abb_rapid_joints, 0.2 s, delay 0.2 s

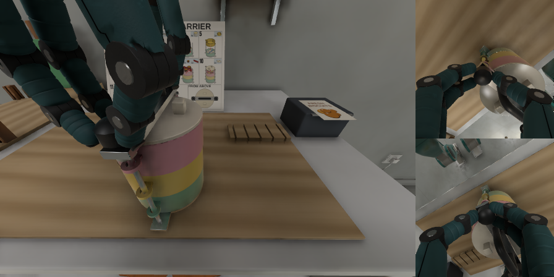R joints 108 26 -77 112 99 -83 45, 281 68 181, 0 0 -100, 45 89 1, 14, tips 0 -16 144, 12 14 146, -12 16 146. L joints 92 44 -67 103 -87 94 -64, 424 62 182, 1 0 -100, -79 -61 0, 20, tips 0 18 145, 12 -20 146, -12 -18 146. Torso joints 483. Base. Head 0 37. Camera 195 0 233, 80 0 -60, 0 -100 0
T_ROB_R: MoveAbsJ [107.6,25.9,-76.5,112.4,99.5,-83.4,44.9], vmax, fine, tool0;
T_ROB_R: g_MoveTo 13.6;
T_ROB_R: Set_thumb [0.0,-15.7,144.4];
T_ROB_R: Set_index [11.5,13.7,145.8];
T_ROB_R: Set_middle [-11.5,16.3,146.5];
T_ROB_L: MoveAbsJ [92.2,44.2,-67.2,102.8,-86.8,94.1,-64.4], vmax, fine, tool0;
T_ROB_L: g_MoveTo 20.3;
T_ROB_L: Set_thumb [0.0,18.4,145.0];
T_ROB_L: Set_index [11.5,-19.6,146.3];
T_ROB_L: Set_middle [-11.5,-18.4,146.0];
Set_torso [483.4];
Set_base [0.0,0.0,0.0];
Set_head [-0.1,37.2];

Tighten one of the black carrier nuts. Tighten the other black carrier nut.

T_ROB_R: MoveAbsJ [107.7,25.8,-76.6,112.3,99.6,-83.6,45.0], vmax, fine, tool0;
T_ROB_R: g_MoveTo 0.0;
T_ROB_R: Set_thumb [0.0,4.3,134.5];
T_ROB_R: Set_index [11.5,0.7,140.8];
T_ROB_R: Set_middle [-11.5,-4.2,137.6];
T_ROB_L: MoveAbsJ [93.0,43.8,-67.9,102.0,-86.4,93.9,-19.0], vmax, fine, tool0;
T_ROB_L: g_MoveTo 20.7;
T_ROB_L: Set_thumb [0.0,18.0,144.8];
T_ROB_L: Set_index [11.5,-18.9,145.3];
T_ROB_L: Set_middle [-11.5,-17.8,145.7];
Set_base [-0.2,0.0,0.0];
